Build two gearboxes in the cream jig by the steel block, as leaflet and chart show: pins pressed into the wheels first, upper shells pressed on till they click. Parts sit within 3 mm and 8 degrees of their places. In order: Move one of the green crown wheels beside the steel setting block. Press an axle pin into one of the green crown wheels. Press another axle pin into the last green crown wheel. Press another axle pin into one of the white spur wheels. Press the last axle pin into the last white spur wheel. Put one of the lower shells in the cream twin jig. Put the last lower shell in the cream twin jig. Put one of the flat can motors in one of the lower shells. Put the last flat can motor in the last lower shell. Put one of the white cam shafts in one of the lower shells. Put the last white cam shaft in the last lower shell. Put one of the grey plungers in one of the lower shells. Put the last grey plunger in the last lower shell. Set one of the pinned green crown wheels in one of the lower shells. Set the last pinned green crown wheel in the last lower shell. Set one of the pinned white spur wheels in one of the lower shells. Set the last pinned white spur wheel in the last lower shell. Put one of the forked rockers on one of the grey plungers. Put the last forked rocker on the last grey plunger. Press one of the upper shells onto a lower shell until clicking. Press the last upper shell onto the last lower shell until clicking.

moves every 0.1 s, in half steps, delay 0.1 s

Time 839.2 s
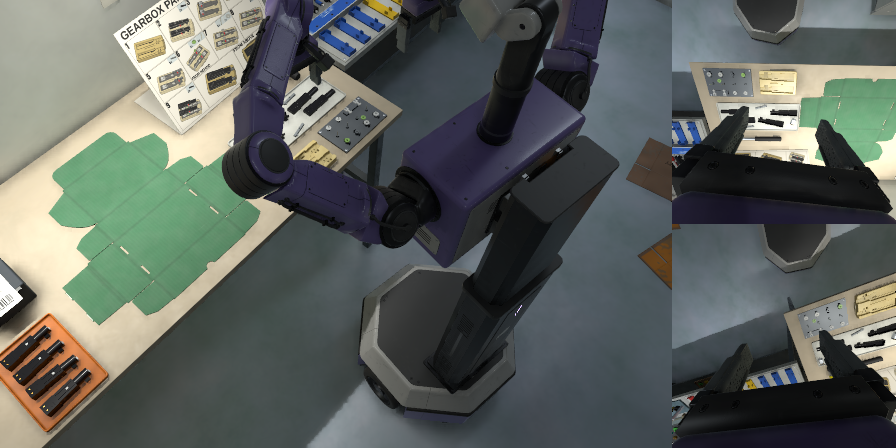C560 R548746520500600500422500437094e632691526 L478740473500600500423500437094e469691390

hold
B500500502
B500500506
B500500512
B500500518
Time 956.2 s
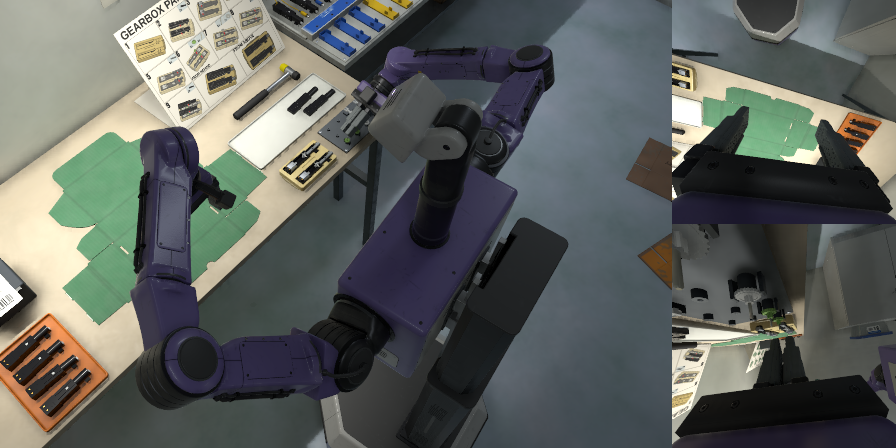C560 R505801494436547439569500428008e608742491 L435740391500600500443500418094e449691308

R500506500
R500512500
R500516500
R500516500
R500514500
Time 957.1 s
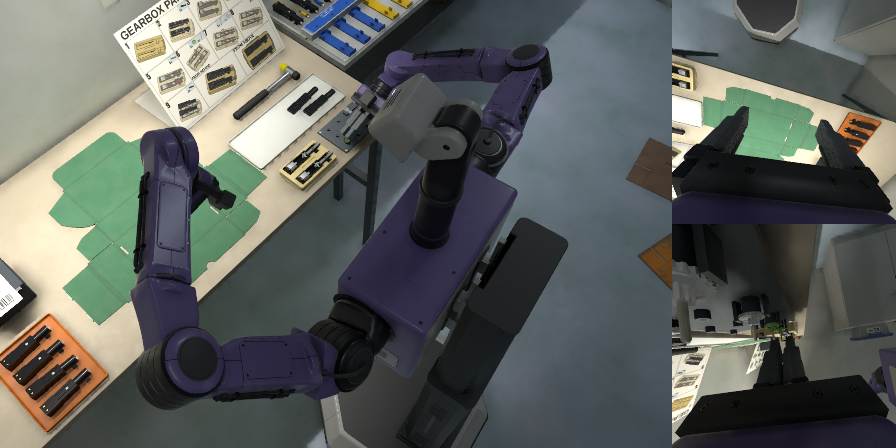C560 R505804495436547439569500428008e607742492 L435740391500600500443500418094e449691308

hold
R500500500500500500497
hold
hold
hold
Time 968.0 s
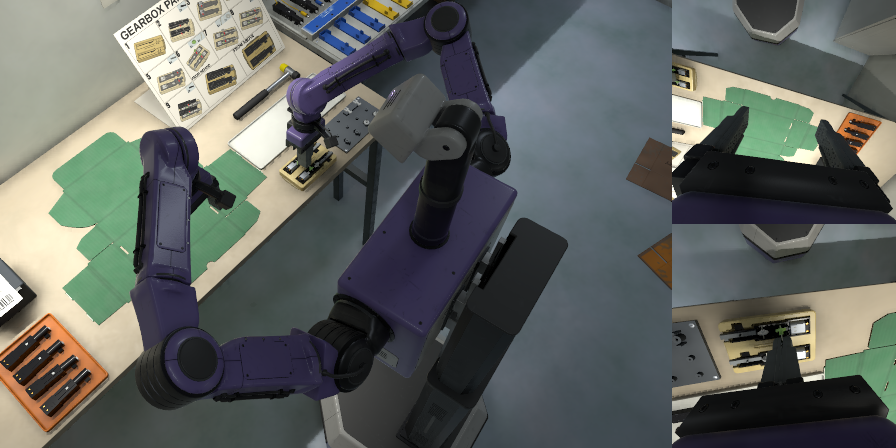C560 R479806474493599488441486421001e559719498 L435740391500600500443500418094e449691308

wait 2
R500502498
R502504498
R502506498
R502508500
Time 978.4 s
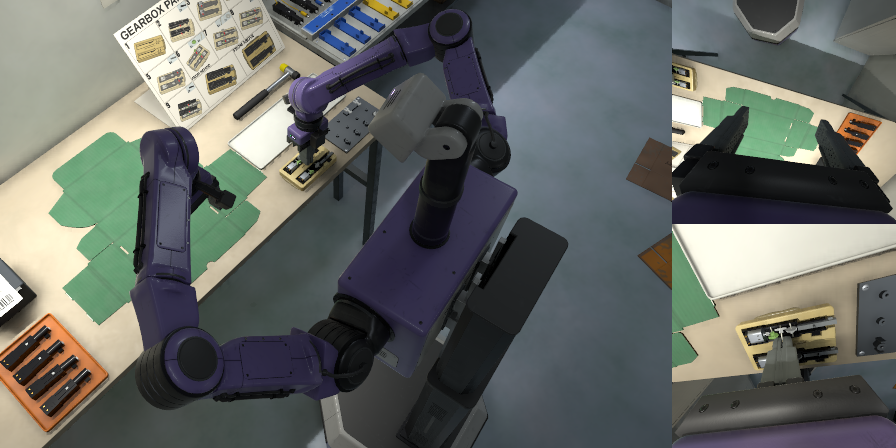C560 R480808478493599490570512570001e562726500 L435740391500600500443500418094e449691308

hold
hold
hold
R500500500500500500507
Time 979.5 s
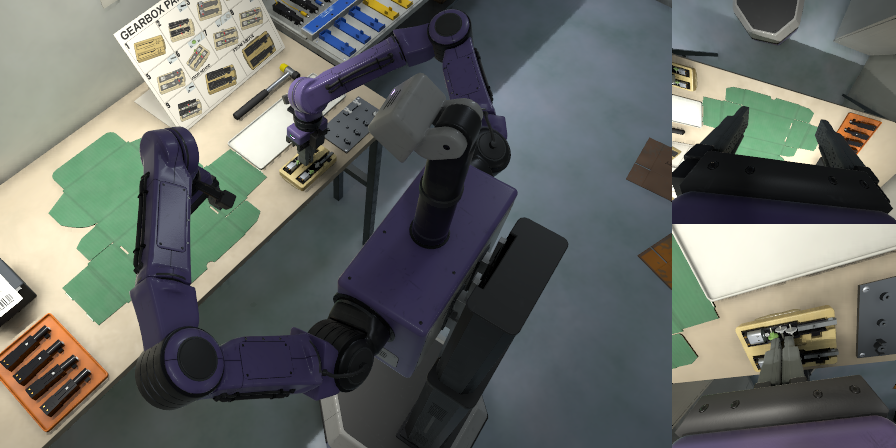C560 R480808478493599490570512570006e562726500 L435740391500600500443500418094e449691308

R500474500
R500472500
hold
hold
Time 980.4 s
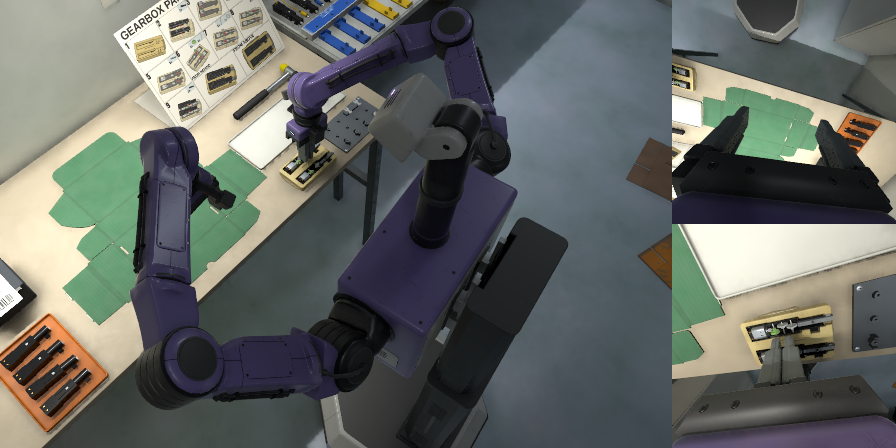C560 R480804478493599489571512569006e563724500 L435740391500600500443500418094e449691308

R594478575448596464500e578518505
R610482593431616466500
R619486602421626473500
R624490609413630488500
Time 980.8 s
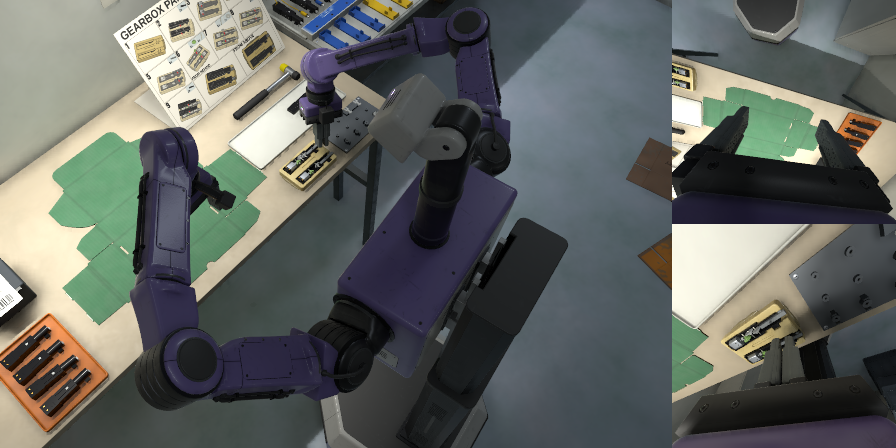C560 R492801488500595469595510531006e573726500 L435740391500600500443500418094e449691308

R626492611411630502500
R624498609413630518500
R615502604420626531500
R597506588435608537500
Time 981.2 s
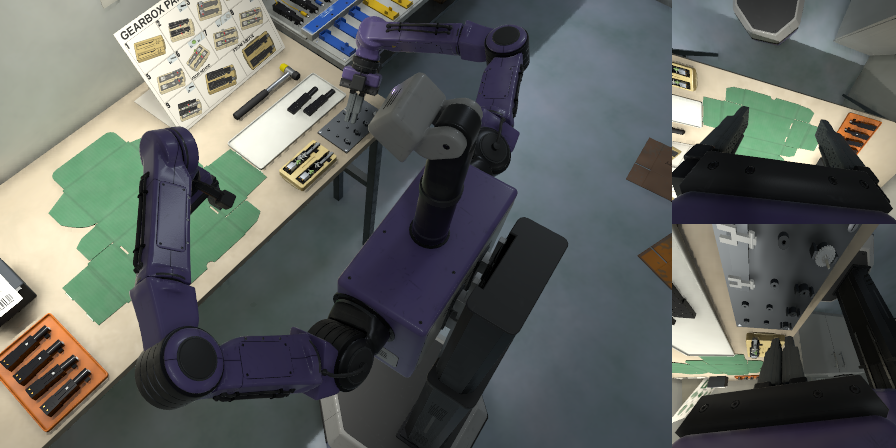C560 R511799505469573439591505460006e597736497 L435740391500600500443500418094e449691308

R577510567454584533500
R550508542473552523500
R526506523486528513500
hold
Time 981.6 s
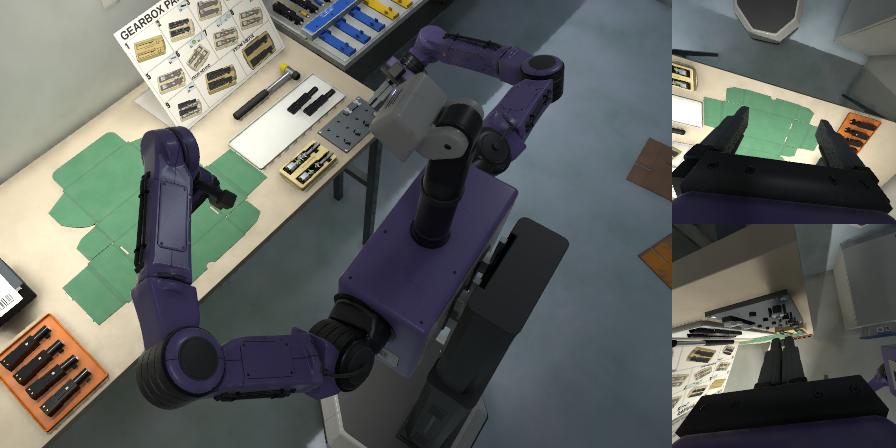C560 R524801517429547447560500420006e615746486 L435740391500600500443500418094e449691308

hold
hold
hold
R500506498
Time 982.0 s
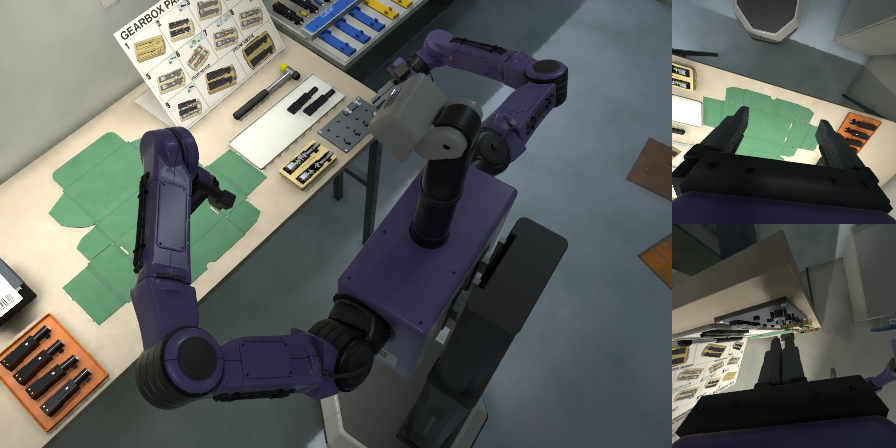C560 R525801518425544450556500417006e616747485 L435740391500600500443500418094e449691308

R500512498
R500516498
R500516500
R500514500
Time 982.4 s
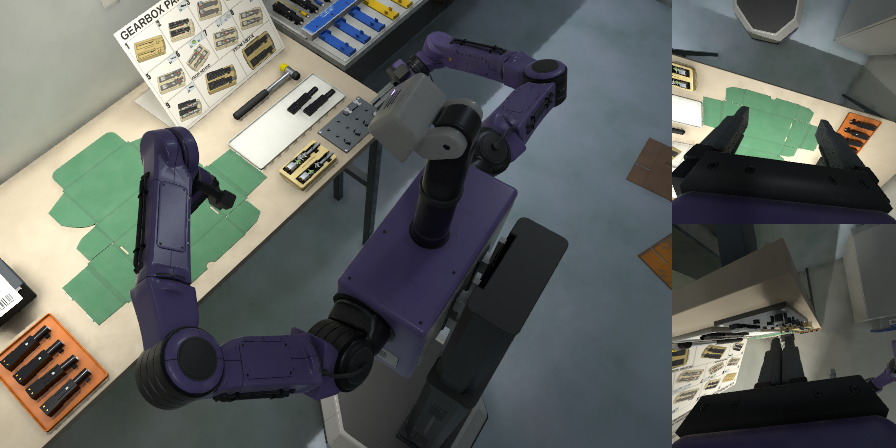C560 R525803518425544450556500417006e616747485 L435740391500600500443500418094e449691308

R500512500
hold
hold
hold
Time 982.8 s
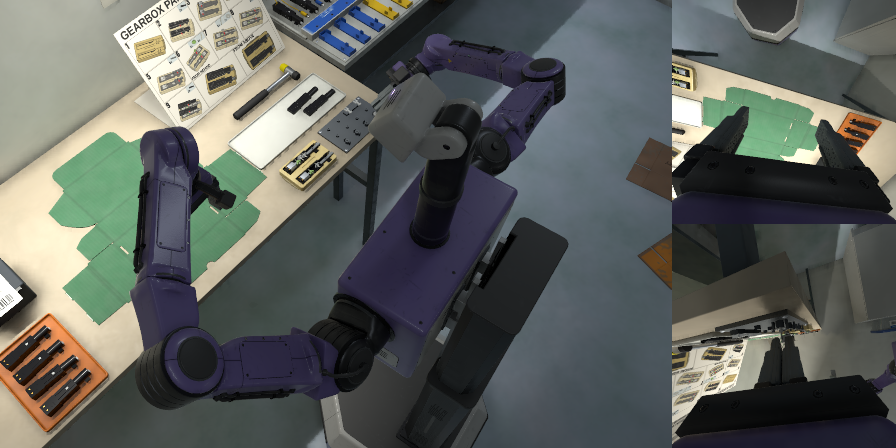C560 R525804518425544450556500417006e615746486 L435740391500600500443500418094e449691308

hold
R500500500500500500497
hold
hold
hold
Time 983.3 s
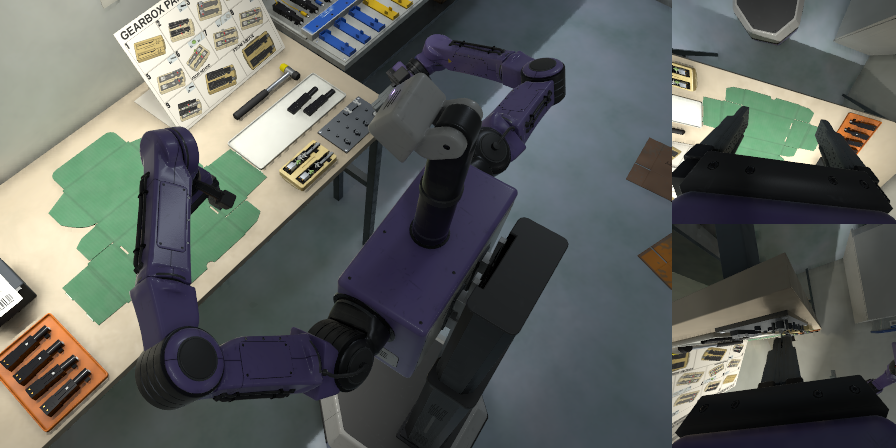C560 R525804518425544450556500417000e615746486 L435740391500600500443500418094e449691308

hold
hold
R500492500
R496482496502498498500
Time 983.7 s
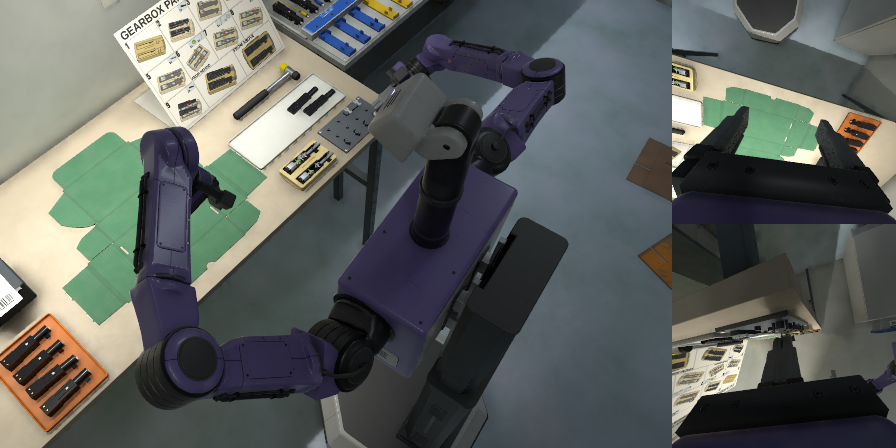C560 R525804518425544450556500417001e615746486 L435740391500600500443500418094e449691308

R482468478507484491500
R461458455516464484500
R429450417533432472500
R404450388552404464500
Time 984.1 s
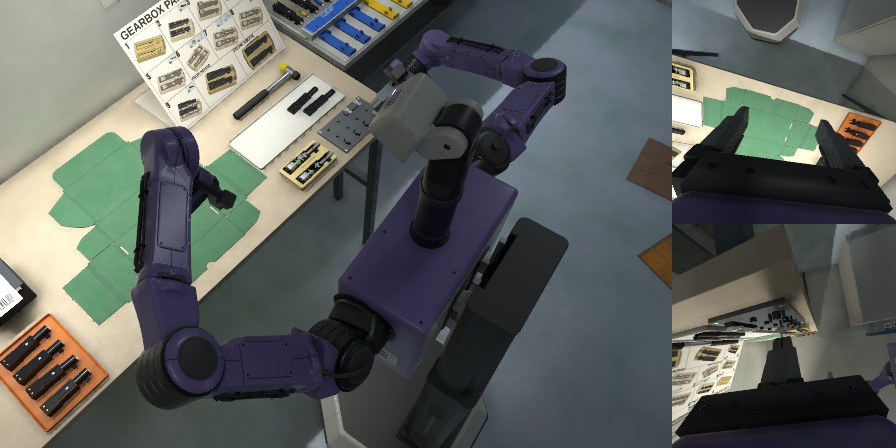C560 R523801515430547447561500421001e615746486 L435740391500600500443500418094e449691308

R391454365570384466500
R388464354582376473500
R390478351588372488500e337414548
R396496355588370502500
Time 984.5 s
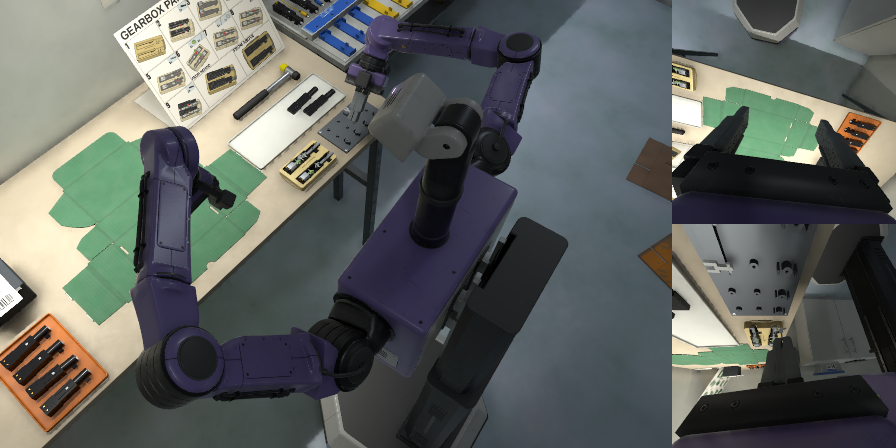C560 R508794497473575439594505465001e597735496 L435740391500600500443500418094e449691308

R408526369584370520500
R422554388575374533500
R447572421558392537500
R469574452540416535500
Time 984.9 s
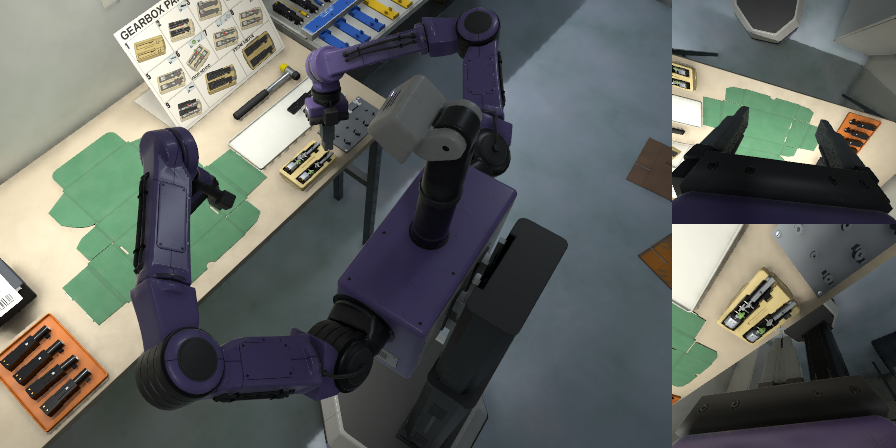C560 R493796476501596472593510536001e574725500 L435740391500600500443500418094e449691308

R486556478523446525500e491524505
hold
hold
hold
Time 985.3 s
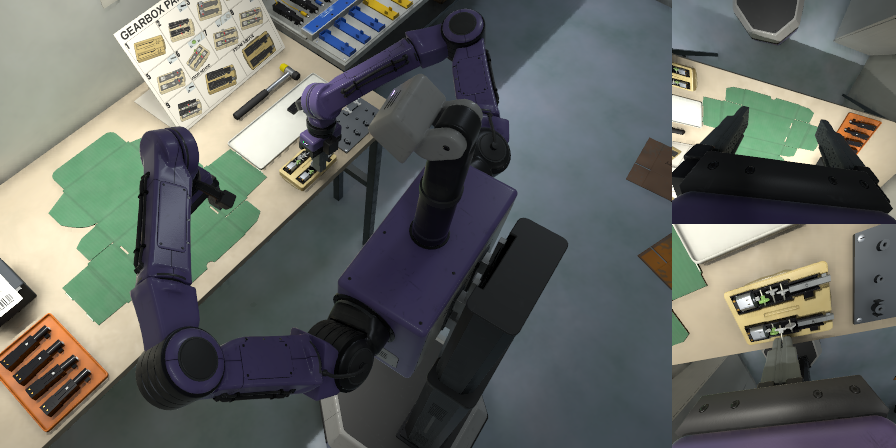C560 R489805470494599489571512570001e569727501 L435740391500600500443500418094e449691308

R500502500
hold
hold
R502502500
R500504500
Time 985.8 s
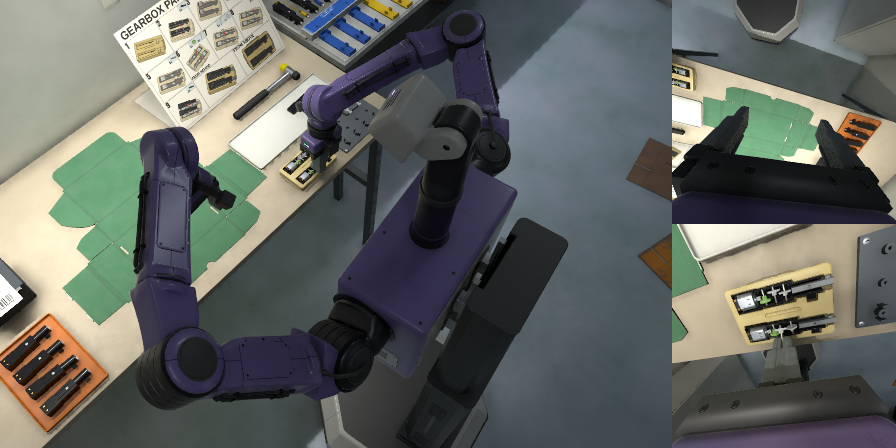C560 R489806470493599489570513571001e569727501 L435740391500600500443500418094e449691308

R500508500
R500510500
R500510500
R500508500
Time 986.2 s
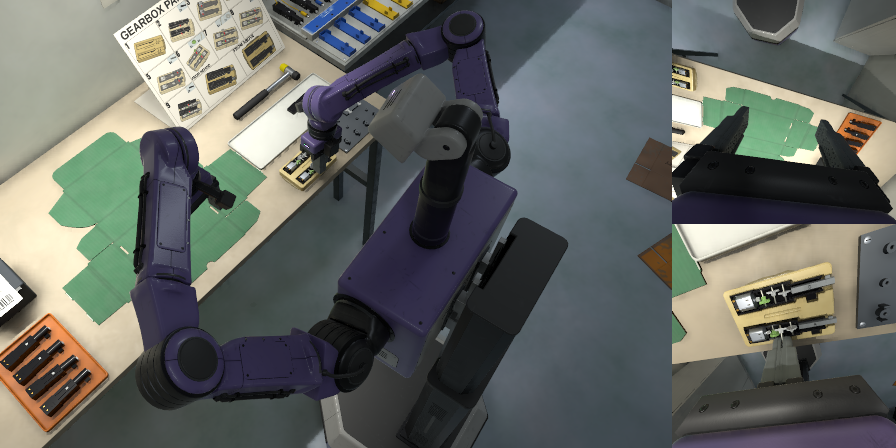C560 R489807470493599489570513570001e569727501 L435740391500600500443500418094e449691308

R500506502
R498504504
hold
hold
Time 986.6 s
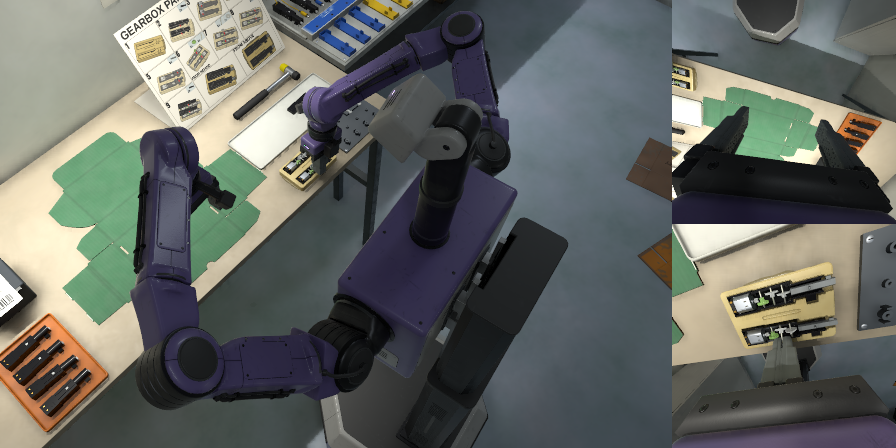C560 R489808470493599489570513570001e569728501 L435740391500600500443500418094e449691308

hold
R498500500
hold
hold
R500500500500500500507
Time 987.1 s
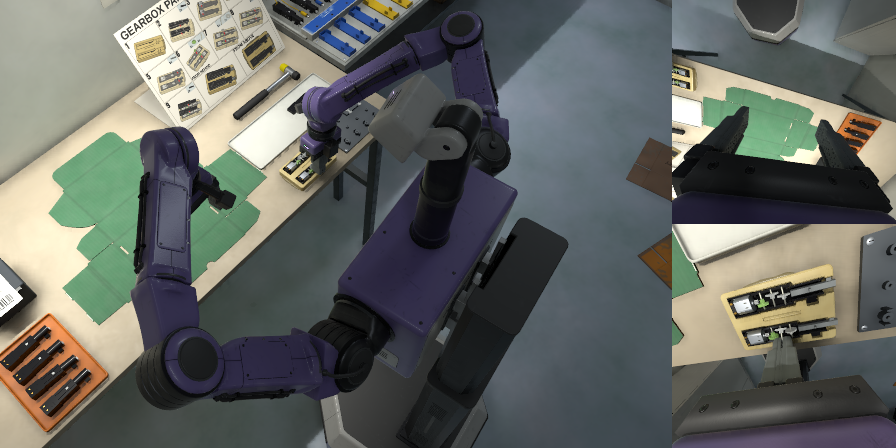C560 R488808470493599489570513570001e568728501 L435740391500600500443500418094e449691308

hold
hold
R500500500
hold
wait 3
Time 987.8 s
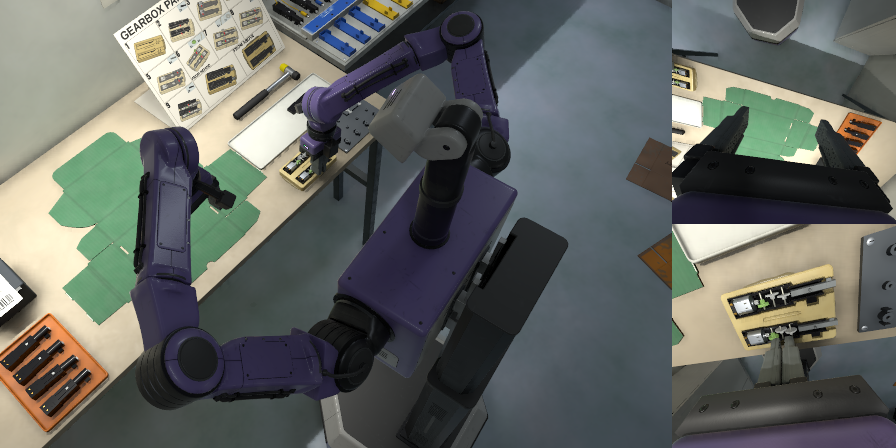C560 R488808470493599489570513570006e568728501 L435740391500600500443500418094e449691308

R500498500
R500486500
R500474500
R500474500
hold
R500492500
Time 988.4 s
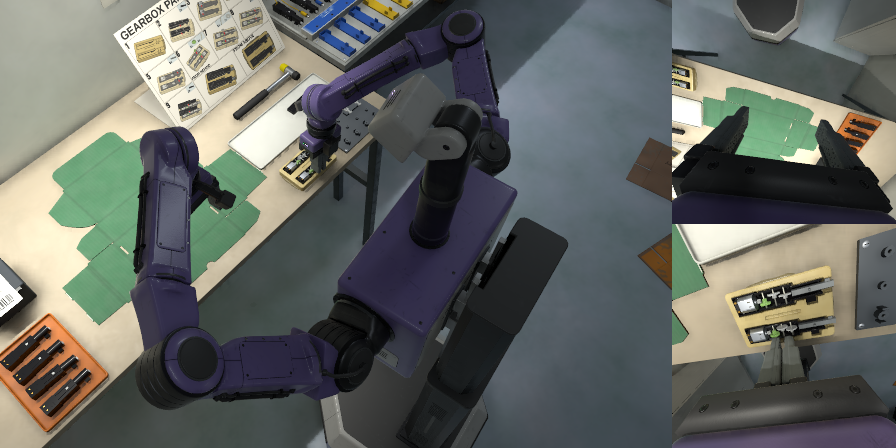C560 R488805471493599489570513570006e569727501 L435740391500600500443500418094e449691308

hold
hold
hold
R511492527502500498500
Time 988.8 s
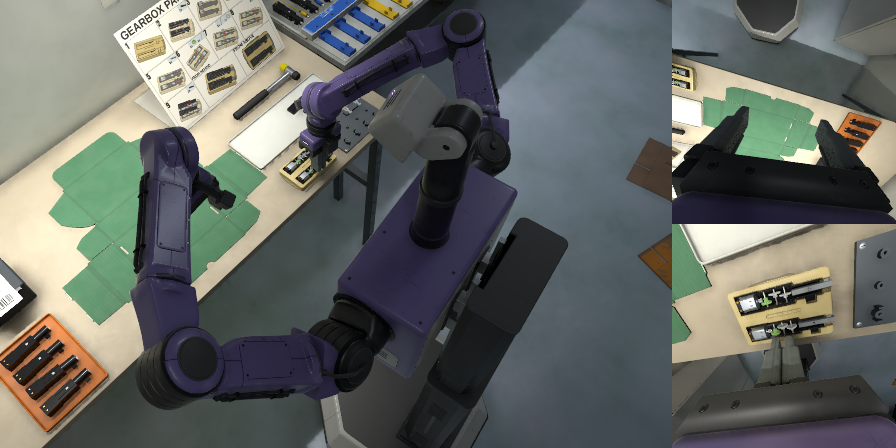C560 R488804471493599489570513570006e569726501 L435740391500600500443500418094e449691308

R523486559504498498510
R540486603506498497500
R555492637509496495500e573522498
R564500662509494493500
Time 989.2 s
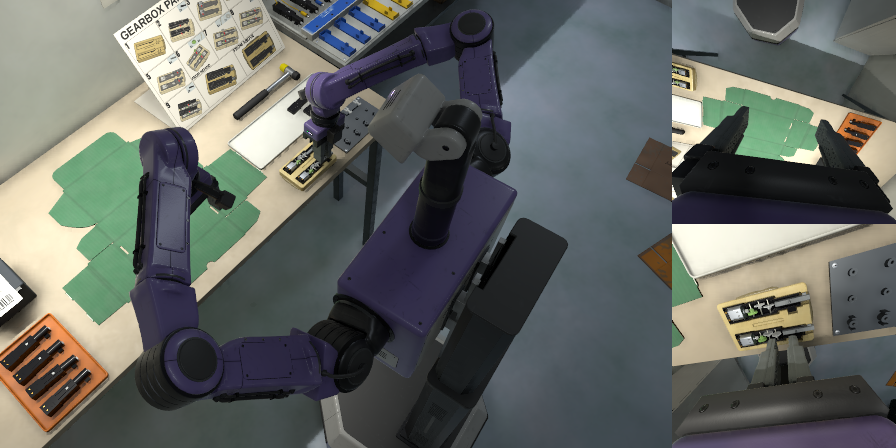C560 R492803480494599492569511571016e573727501 L435740391500600500443500418094e449691308

R571506671509494493500
R569512669509494493500
R564514658511494493500
R555518631511494493500
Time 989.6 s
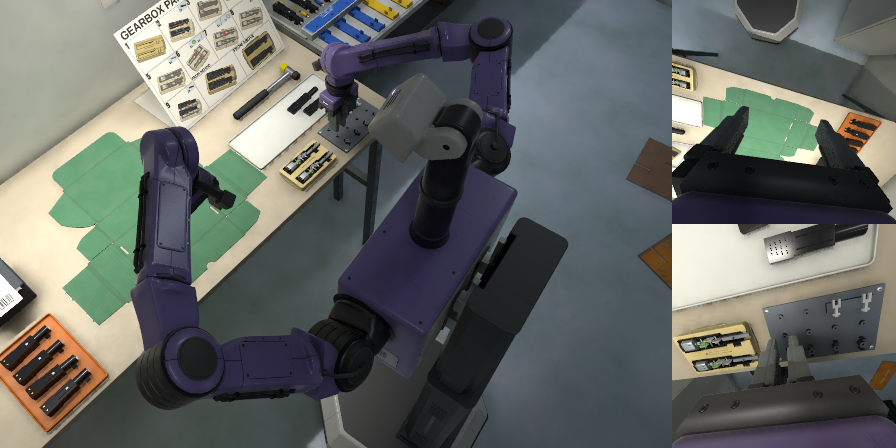C560 R502804505497600495567506574016e584730500 L435740391500600500443500418094e449691308

R543518602
R527514563506496497500
hold
R505504513502500498500
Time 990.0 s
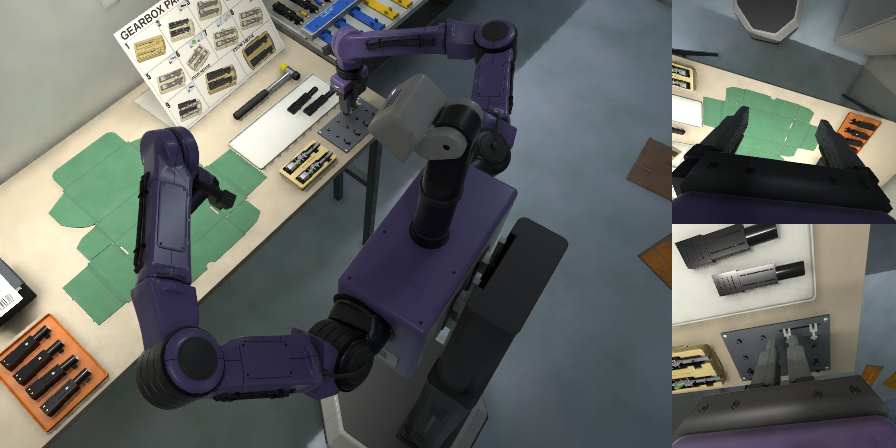C560 R508806521499600499566501576016e587732499 L435740391500600500443500418094e449691308

hold
hold
hold
R493510505
R489520511
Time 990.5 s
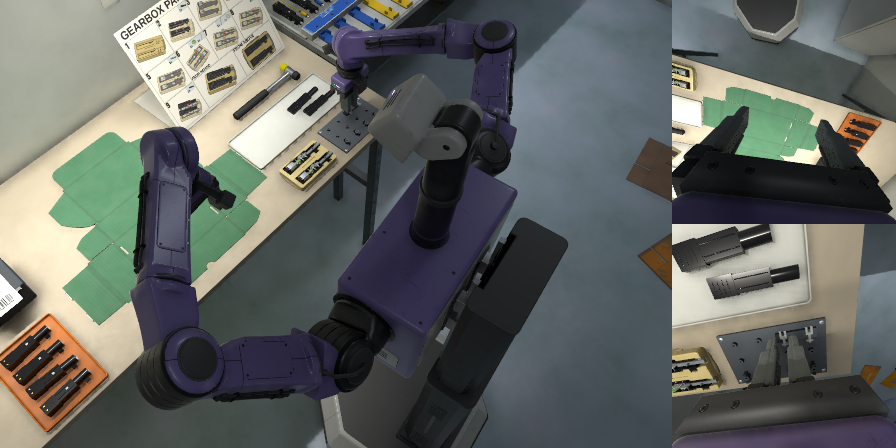C560 R508806522500600500566500575016e587732500 L435740391500600500443500418094e449691308

R487522511
R491518507
R496514504
R500510502
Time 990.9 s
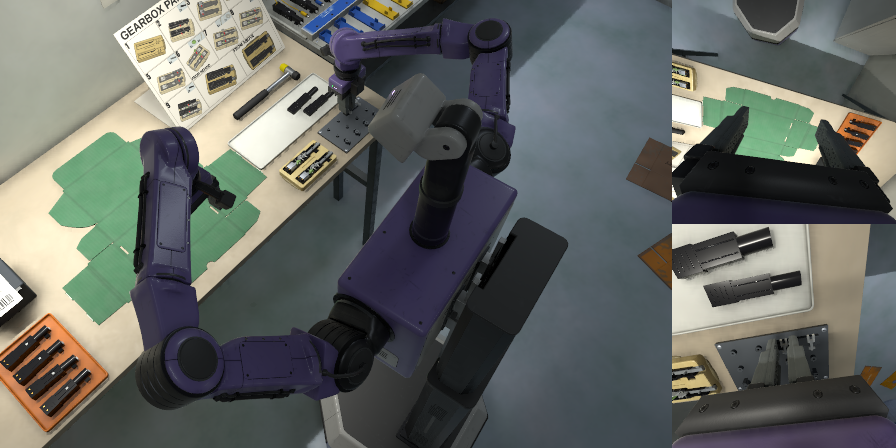C560 R506809523500600500566500575016e584732500 L435740391500600500443500418094e449691308

hold
hold
hold
R500500500500500500497
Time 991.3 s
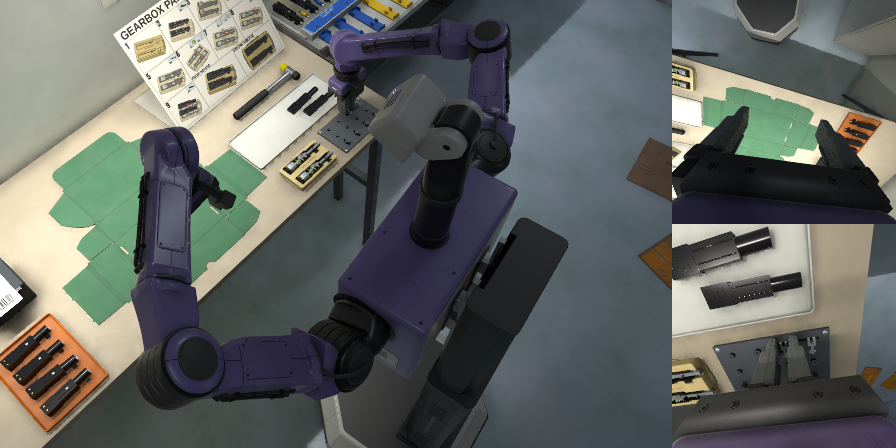C560 R506811523500600500566500575016e584732500 L435740391500600500443500418094e449691308

hold
hold
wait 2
R500500498500500500497
hold
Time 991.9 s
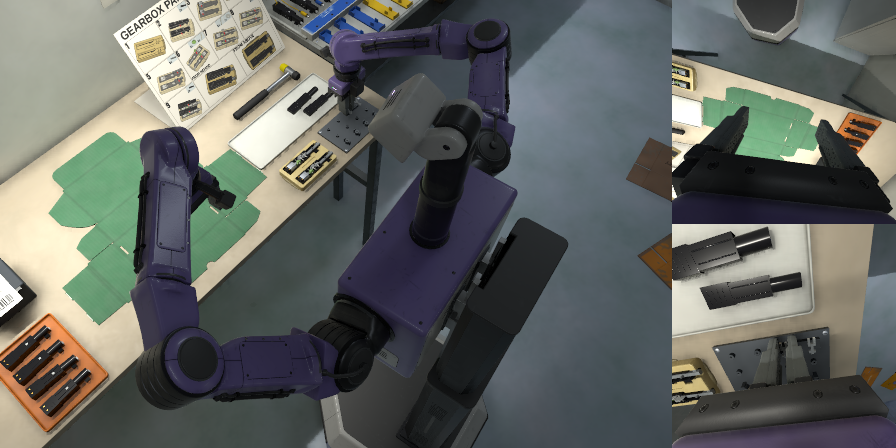C560 R506811523500600500566500575013e584732500 L435740391500600500443500418094e449691308

R500500500500500500497
R500500500
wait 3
R500494500
R498488498500504500500
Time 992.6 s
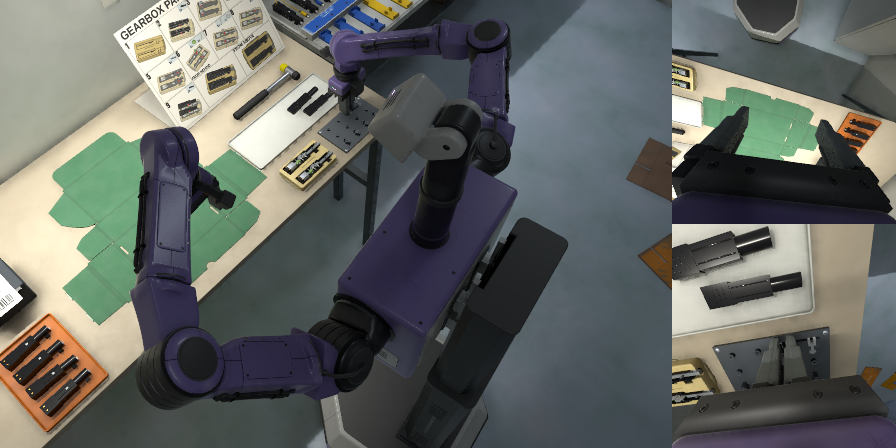C560 R506811523500600500566500575009e584732500 L435740391500600500443500418094e449691308

R488480484500522500500e498496500
R476474465500546500500e490492501
R455474436500582500500e471484503
R440476411500612500500e457474503
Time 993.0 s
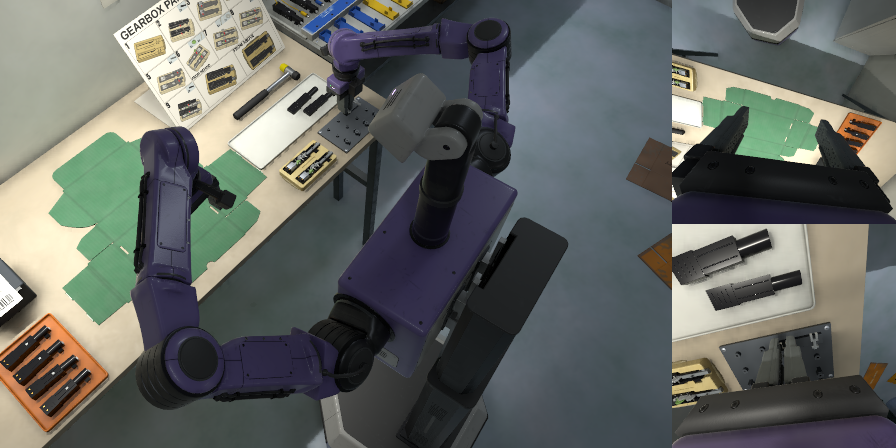C560 R505808521500600500572500569009e583732500 L435740391500600500443500418094e449691308

R426482391500634498500e437466503
R421488380500642500500
R423494382500646500500
R432498392500644500500
